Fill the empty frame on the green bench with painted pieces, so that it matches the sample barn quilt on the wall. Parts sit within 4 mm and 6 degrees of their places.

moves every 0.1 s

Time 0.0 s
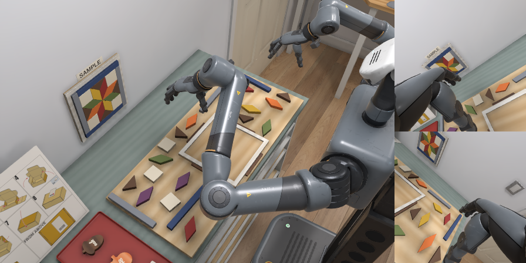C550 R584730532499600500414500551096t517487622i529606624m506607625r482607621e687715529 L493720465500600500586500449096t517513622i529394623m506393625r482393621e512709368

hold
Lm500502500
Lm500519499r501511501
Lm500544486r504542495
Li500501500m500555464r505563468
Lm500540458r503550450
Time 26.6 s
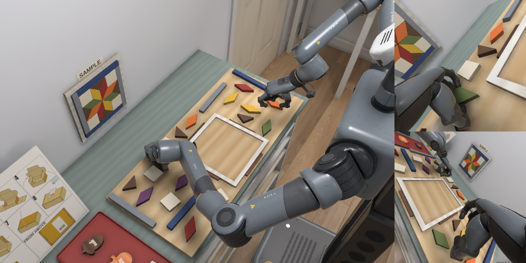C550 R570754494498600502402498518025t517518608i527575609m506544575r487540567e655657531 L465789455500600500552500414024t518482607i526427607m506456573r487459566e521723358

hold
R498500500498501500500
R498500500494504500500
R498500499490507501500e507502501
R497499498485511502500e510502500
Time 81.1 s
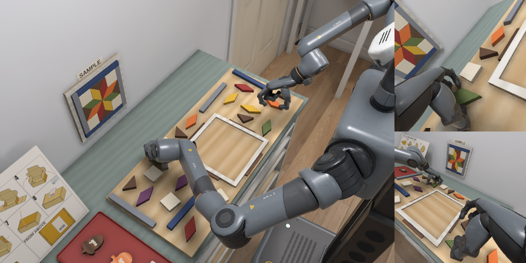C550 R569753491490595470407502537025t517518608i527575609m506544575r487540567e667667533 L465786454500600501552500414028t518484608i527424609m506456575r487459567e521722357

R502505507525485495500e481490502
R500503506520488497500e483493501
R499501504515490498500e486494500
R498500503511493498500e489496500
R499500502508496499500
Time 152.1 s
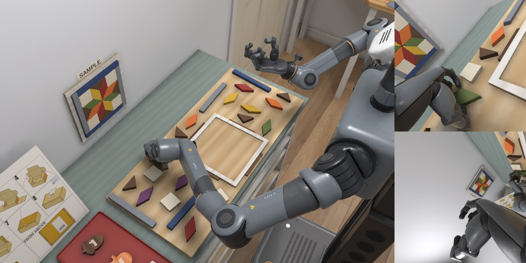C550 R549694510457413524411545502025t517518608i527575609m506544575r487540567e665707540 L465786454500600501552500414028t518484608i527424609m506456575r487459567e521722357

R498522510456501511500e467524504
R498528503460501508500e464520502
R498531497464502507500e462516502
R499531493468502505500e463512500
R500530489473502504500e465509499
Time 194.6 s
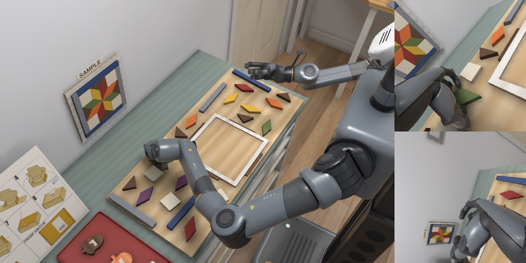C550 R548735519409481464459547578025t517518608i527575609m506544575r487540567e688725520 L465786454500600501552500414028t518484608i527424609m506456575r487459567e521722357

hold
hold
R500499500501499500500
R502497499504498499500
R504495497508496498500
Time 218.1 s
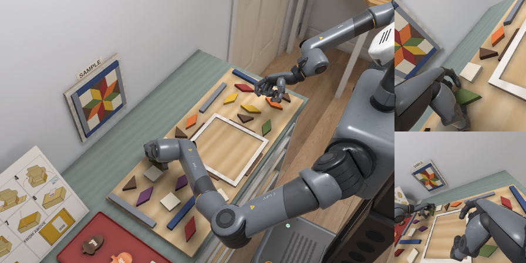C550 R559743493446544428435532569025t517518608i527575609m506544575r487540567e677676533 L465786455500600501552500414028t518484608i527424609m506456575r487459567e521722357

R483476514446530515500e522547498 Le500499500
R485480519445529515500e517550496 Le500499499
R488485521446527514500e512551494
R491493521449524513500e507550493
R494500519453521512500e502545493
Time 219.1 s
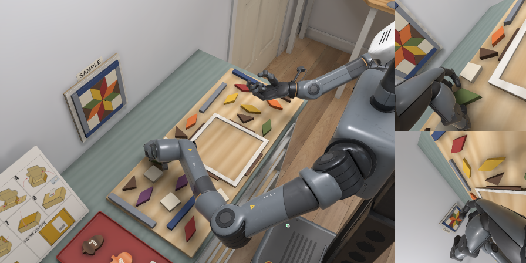C550 R550736510418444508444583508025t517518608i527575609m506544575r487540567e683718528 L465786454500600501552500414028t518484608i527424609m506456575r487459567e521722357

R500503501494502501500e498505499
hold
R500500500
hold
hold
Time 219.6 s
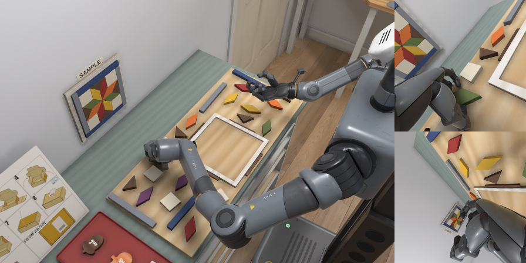C550 R550737510418444511444583506025t517518608i527575609m506544575r487540567e682720527 L465786454500600501552500414028t518484608i527424609m506456575r487459567e521722357

R500499500501500499500
R501498500504499499500
R502496500509497498500e503493500
R502494500514495497500e506489500
R503492498520493496500e506483502
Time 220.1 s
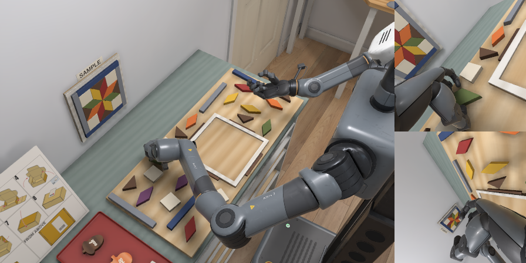C550 R551735510416447498447583516025t517518608i527575609m506544575r487540567e684717528 L465786454500600501552500414028t518484608i527424609m506456575r487459567e521722357

R504492496525491495500e506478503
R505493493530489493500e506473503
R505495490535486491500e505469503
R506500487540484490500e503467504
R508505485543481489500e500465504
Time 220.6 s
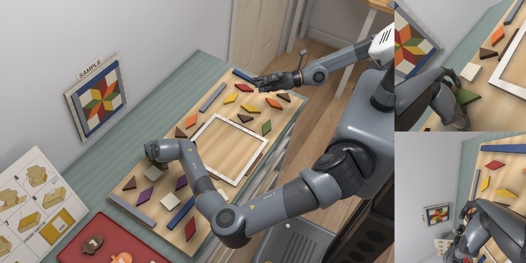C550 R554734503416478451451569554025t517518608i527575609m506544575r487540567e686701530 L465786454500600501552500414028t518484608i527424609m506456575r487459567e521722357

R510510484545479487500e496461504 Le500500500
R512514484547477486500e491459504
R513518484547475486500e487459505
R514520487547473486500e481463504
R514521489545472486500e478465505
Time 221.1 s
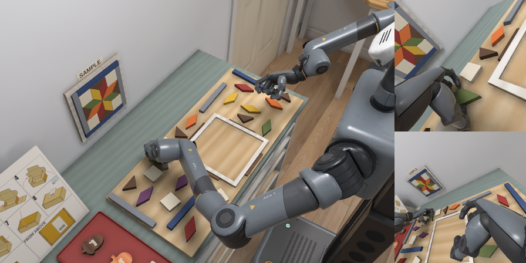C550 R562745495449553432434526570025t517518608i527575609m506544575r487540567e682681532 L465786454500600501552500414028t518484608i527424609m506456575r487459567e521722357

R514519493543472487500e475468504
R512515497541473488500e474471503
R510512498537474490500e473476502
R507508498533475492500e472481501
R504506499529478493500e475486502
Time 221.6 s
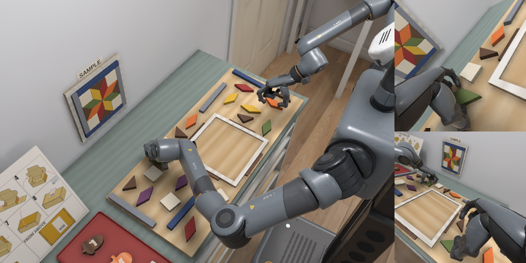C550 R569754495489595472409502540025t517518608i527575609m506544575r487540567e668667533 L465786454500600501552500414028t518484608i527424609m506456575r487459567e521722357

R502503499525482495500e476490501
R500501499520485496500e482493502
R499499499515488497500
R499499499510492498500
R499499499506495500500
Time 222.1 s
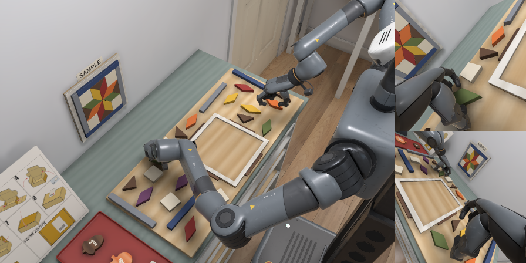C550 R569754496499600501402499519025t517518608i527575609m506544575r487540567e659663534 L465786454500600501552500414028t518484608i527424609m506456575r487459567e521722357

R500500499502498500500
hold
hold
R500501500
R500506500
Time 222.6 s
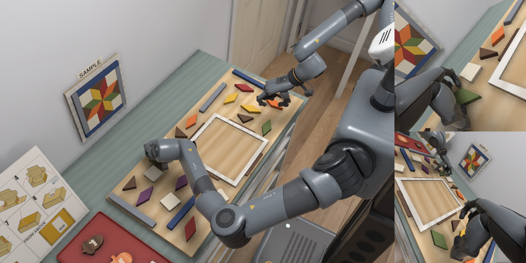C550 R569755495499600501402498518025t517518608i527575609m506544575r487540567e658663534 L465786455500600501552500414028t518484608i527424609m506456575r487459567e521722357

R500514500
R500525500e472491498
R500533500e460489496
R499533500e460495496
R500529499e469504499
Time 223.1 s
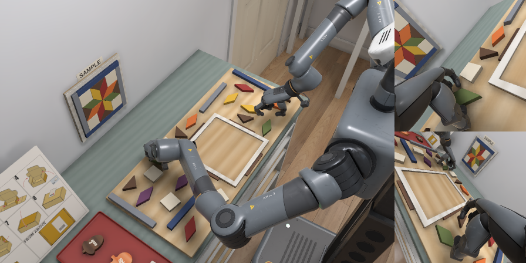C550 R568768496499600501402499518025t517518608i527575609m506544575r487540567e643659533 L465786454500600501552500414028t518484608i527424609m506456575r487459567e521722357

R501519499
R501510500
R500504500
hold
R500500500
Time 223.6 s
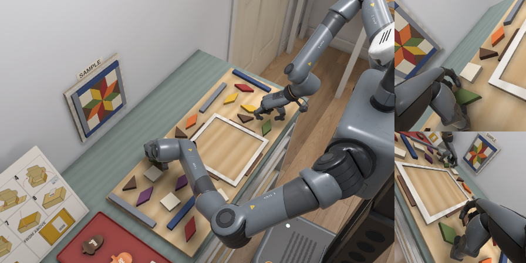C550 R568774495499600502402499518025t517518608i527575609m506544575r487540567e637662533 L465786454500600501552500414028t518484608i527424609m506456575r487459567e521722357

hold
hold
R500493500
R500485500
R500475501
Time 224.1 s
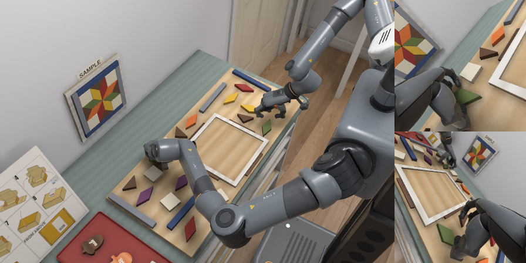C550 R569769495499600502402499518025t517518608i527575609m506544575r487540567e640660533 L465786455500600501552500414028t518484608i527424609m506456575r487459567e521722357

R501468501
R501467500
R500472500e527499499
R499481500
R500490500
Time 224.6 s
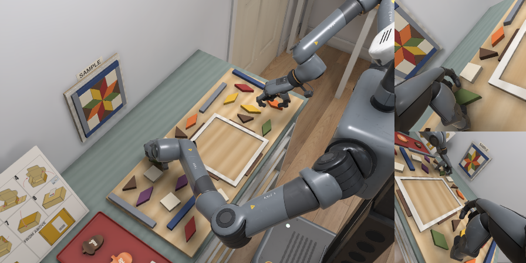C550 R569755495498600501402498518025t517518608i527575609m506544575r487540567e654657532 L465786455500600501552500414028t518484608i527424609m506456575r487459567e521722357

R500496500
hold
hold
hold
hold
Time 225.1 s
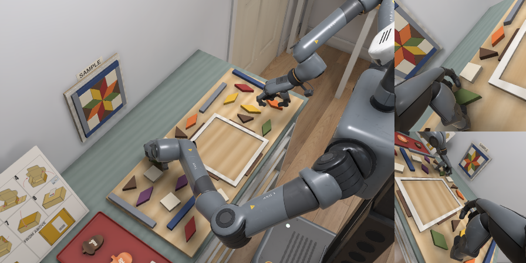C550 R569755495499600501402498518025t517518608i527575609m506544575r487540567e655657531 L465786454500600501552500414028t518484608i527424609m506456575r487459567e521722357

R500500499498502500500
R500499498494505501500
R499498498489508502500e509503500
R499498497485510503500e511502500
R498496496481513504500e513505500
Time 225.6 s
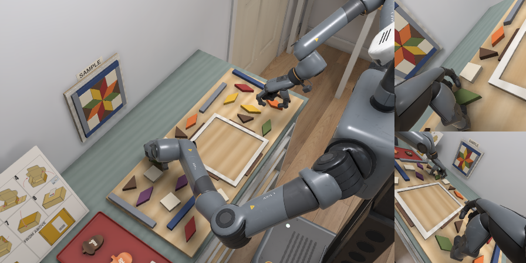C550 R568754494494598483405499531025t517518608i527575609m506544575r487540567e658658532 L465786454500600501552500414028t518484608i527424609m506456575r487459567e521722357

R496493495477516505500e516508501
R493490494472519506500e518511502
R490486494468521507500e519513502
R487481495464522508500e520517502
R484476497460523510500e520520502
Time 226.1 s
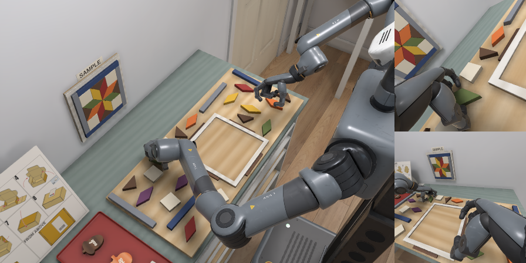C550 R562745489467572439421515560025t517518608i527575609m506544575r487540567e667664532 L465786454500600501552500414028t518484608i527424609m506456575r487459567e521722357

R482472500456524511500e519524503
R481469504453525512500e517527504
R481468510451525512500
R482468515449524513500e512536505
R484470519448522513500e521556508
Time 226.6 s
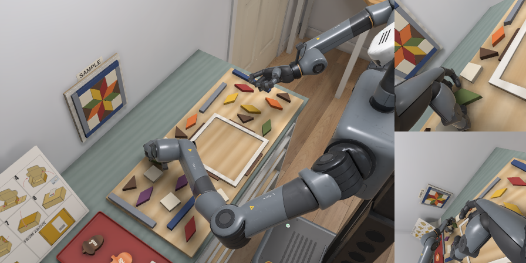C550 R551726494427496432442555559025t517518608i527575609m506544575r487540567e674674534 L465786454500600501552500414028t518484608i527424609m506456575r487459567e521722357

R486474519445520514500e508554508
R490483527448519513500e497536506
R491491526450518512500e494534505 Le500500500
R493499524452516510500e492533504
R495506521455514509500e490531504
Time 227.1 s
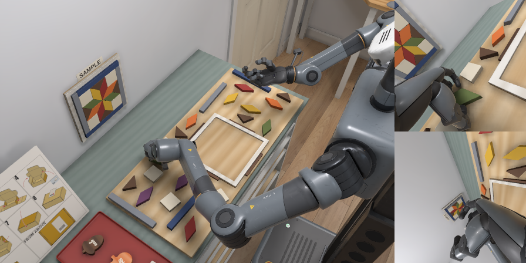C550 R545718509422438493438577512025t517518608i527575609m506544575r487540567e674697537 L465786454500600501552501414028t518484608i527424609m506456575r487459567e521722357

R497512518458512508500e485526504
R498517513462511506500e483522504
R498520508466510505500e484522503
R498522504471509504500e482519503
R499520502476507503500e484514502
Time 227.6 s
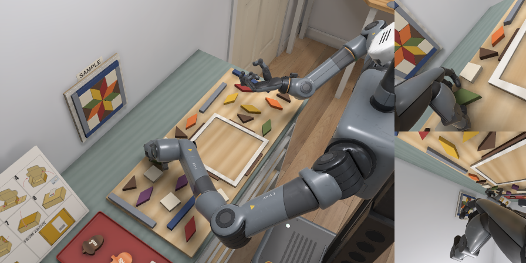C550 R545728516433442546428566478025t517518608i527575609m506544575r487540567e665709539 L465786454500600501552500414028t518484608i527424609m506456575r487459567e521722357

R500518500480506502500e487512501
R500516499484505501500e489510501
R500512498489503501500e491506501
R500507498493502500500e494503501
R500503499
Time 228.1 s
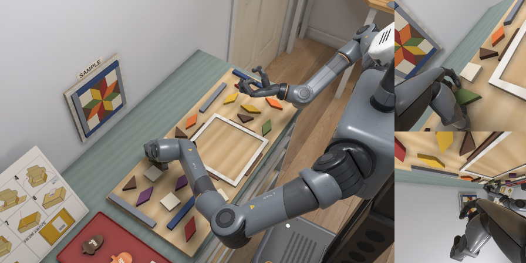C550 R545735516437453562425558468025t517518608i527575609m506544575r487540567e660714540 L465786454500600501552500414028t518484608i527424609m506456575r487459567e521722357

R500500500499500500500
hold
R501500500
hold
hold
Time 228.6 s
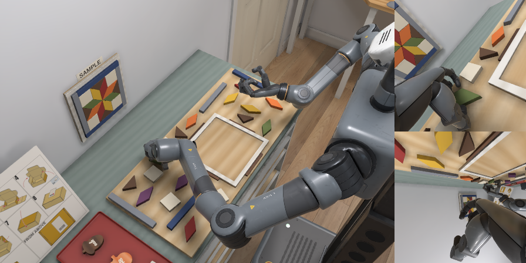C550 R545735516437453562425558468025t517518608i527575609m506544575r487540567e660714540 L465786455500600501552500414028t518484608i527424609m506456575r487459567e521722357

R500498500502500500500
R500495501504499500500e504499499
R500491502507498499500e507496499
R500489502511497499500e509495499
R501486501514496499500e512494498
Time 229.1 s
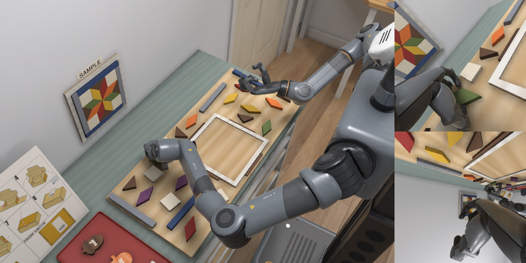C550 R545731516435446554427563474025t517518608i527575609m506544575r487540567e662712539 L465786454500600501552500414028t518484608i527424609m506456575r487459567e521722357

R501484500518495498500e514491498
R502483499522494497500e515489497
R502482497525493496500e517487497
R503482494529492496500e517484497
R503483491533491495500e517483496
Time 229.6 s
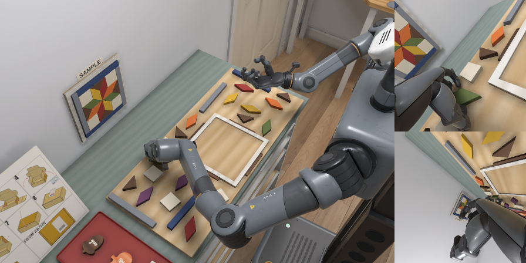C550 R546721514426435517434575497025t517518608i527575609m506544575r487540567e671706538 L465786455500600501552500414028t518484608i527424609m506456575r487459567e521722357

R504487488536490493500e516480495
R505492484539489492500e515475496
R506497481541487491500e512474496
R507503479543486490500e510473495
R508510477545485489500e508472496
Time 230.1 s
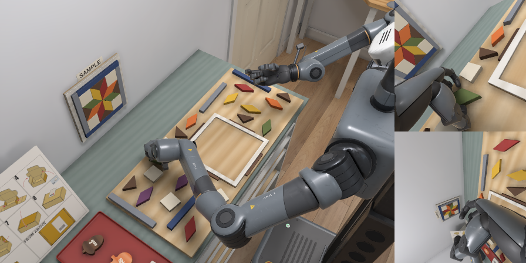C550 R548720502419461457443572541025t517518608i527575609m506544575r487540567e678693535 L465786455500600501552500414028t518484608i527424609m506456575r487459567e521722357

R509516477547483489500e503471497
R512522478547481488500e499472495
R514526481547480488500e497473496
R515528484546479488500e493474498
R516528488545478488500
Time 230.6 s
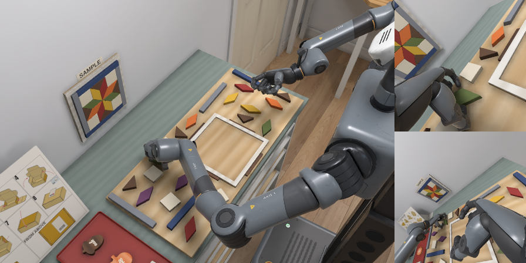C550 R556736491441533426436535568025t517518608i527575609m506544575r487540567e677679533 L465786455500600501552500414028t518484608i527424609m506456575r487459567e521722357

R517528493543477488500
R517526495540477489500
R515523499538477490500e480478500
R513519502535478491500e482483500
R511516503532480492500e482488501
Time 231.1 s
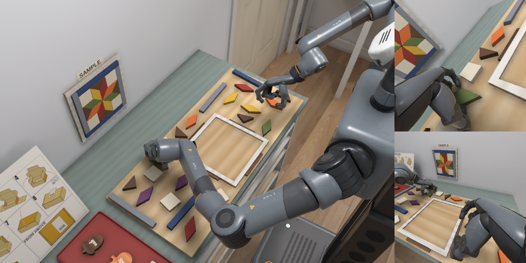C550 R566750491479587454414506551025t517518608i527575609m506544575r487540567e669668533 L465786454500600501552500414028t518484608i527424609m506456575r487459567e521722357

R508510504529481494500e483490501
R506507504525483494500e484492501
R504505504522485495500e485494501
R502503503519487496500e487496501
R501502503515490497500
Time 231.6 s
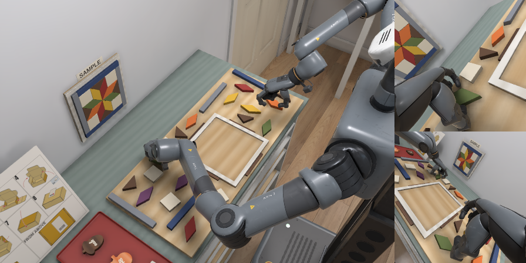C550 R569754495497600491403499525025t517518608i527575609m506544575r487540567e661664534 L465786454500600501552500414028t518484608i527424609m506456575r487459567e521722357

R500501502511492498500
R500500501508494499500e495500501
R500499501505497499500
hold
hold
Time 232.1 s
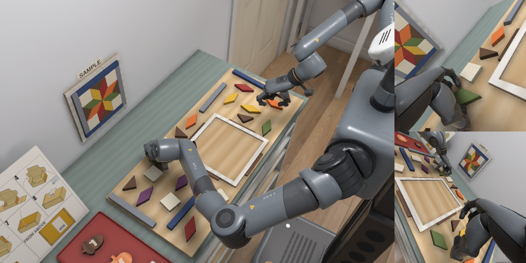C550 R569754496499600502402499518025t517518608i527575609m506544575r487540567e658663534 L465786455500600501552500414028t518484608i527424609m506456575r487459567e521722357

hold
R500507499
R500516499e484493500
R500526500e472489498
R500532500e462489496
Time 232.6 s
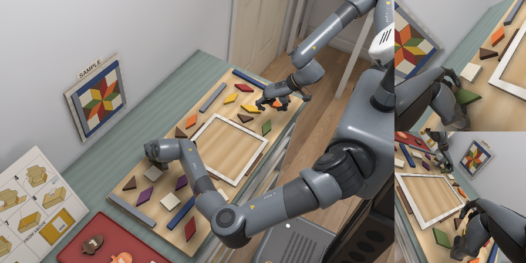C550 R569762496499600502402499518025t517518608i527575609m506544575r487540567e651661534 L465786455500600501552500414028t518484608i527424609m506456575r487459567e521722357

R500533500e462495497
R500529500e470504500
R500519499500500501500e482507501
R501510499
R501504500
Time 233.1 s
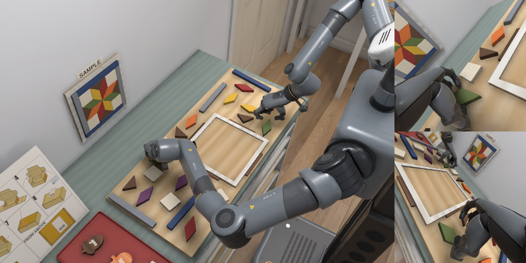C550 R569774495499600501402498518025t517518608i527575609m506544575r487540567e638662533 L465786455500600501552500414028t518484608i527424609m506456575r487459567e521722357

R500501500500500500500
hold
hold
hold
R501493500
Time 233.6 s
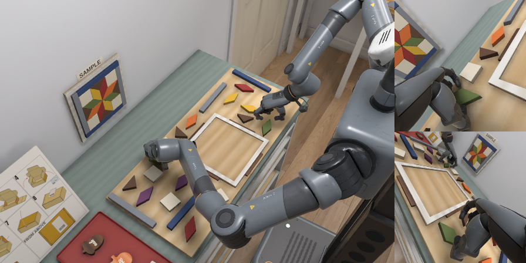C550 R568773495499600501402498518025t517518608i527575609m506544575r487540567e637662533 L465786455500600501552500414028t518484608i527424609m506456575r487459567e521722357

R501485500
R501475501
R500468501
R500468500
R500472499
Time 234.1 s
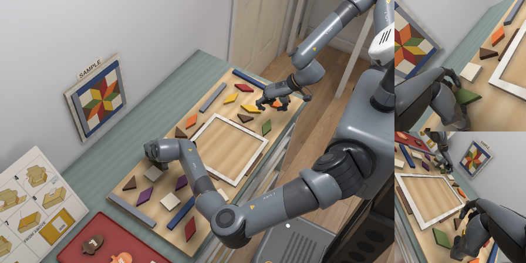C550 R569759495498600501402498518025t517518608i527575609m506544575r487540567e649657531 L465786454500600501552500414028t518484608i527424609m506456575r487459567e521722357

R500481500
R499489500
hold
R500499500
hold
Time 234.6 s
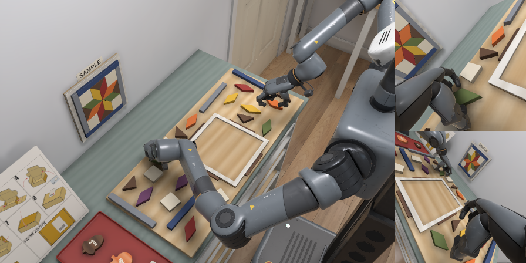C550 R568755495498600501402498518025t517518608i527575609m506544575r487540567e654656531 L465786454500600501552500414028t518484608i527424609m506456575r487459567e521722357

hold
hold
R500500500498502500500
R500499499493505501500
R500498497486510502500
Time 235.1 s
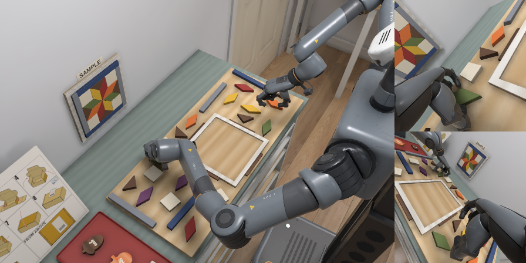C550 R568754495497600494403499523025t517518608i527575609m506544575r487540567e656657531 L465786454500600501552500414028t518484608i527424609m506456575r487459567e521722357

R499496495479515503500e517510503
R496493494471521504500e520512503
R492488494464525507500e525517502
R487482495457529509500e531524503
R482474498451532511500
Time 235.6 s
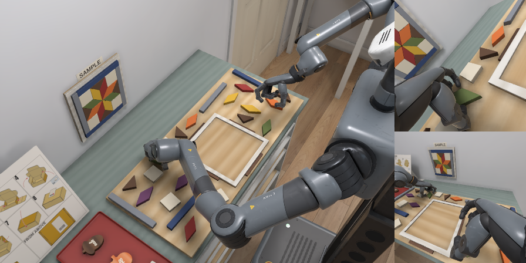C550 R563747490470576441421515560025t517518608i527575609m506544575r487540567e668666533 L465786454500600501552500414028t518484608i527424609m506456575r487459567e521722357

R478468505445535513500e529536502
R476464515442536515500e528541502
R477463524439535516500e524547500
R481470535438535516500e520550498
R485478542438534516500e514551497 Le500499500
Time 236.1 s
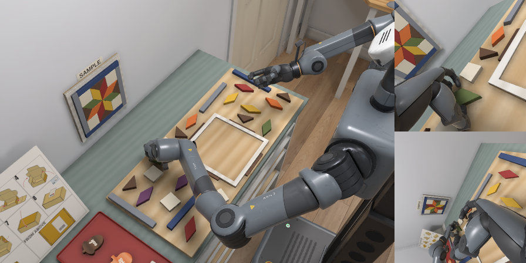C550 R550726502418484445450568554025t517518608i527575609m506544575r487540567e681688533 L465786455500600501552501414028t518484608i527424609m506456575r487459567e521722357

R490491546440532515500e506551496
R495505542443529513500e502548495
R498516536448526511500e498544494
R500524528454522509500e495540493
R500528518461518506500e493534494
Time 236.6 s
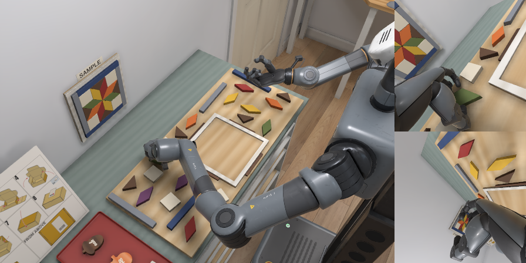C550 R548731524419448525446584500025t517518608i527575609m506544575r487540567e682713530 L465786454500600501552500414028t518484608i527424609m506456575r487459567e521722357

R501528510468515504500e492526496
R501524505476511502500e492518497
R500516502485507501500e495513497
R500508501493504500500e497508498
Re499502500
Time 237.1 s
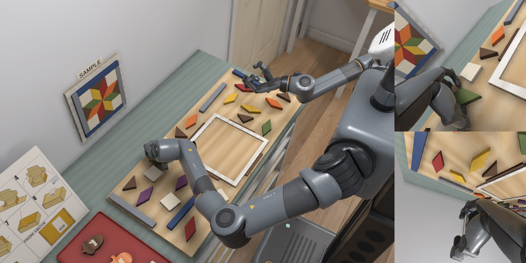C550 R549741527426458553442579482025t517518608i527575609m506544575r487540567e679723528 L465786454500600501552500414028t518484608i527424609m506456575r487459567e521722357

R500500500500500500500
hold
hold
R501499499
R501496500503499500500
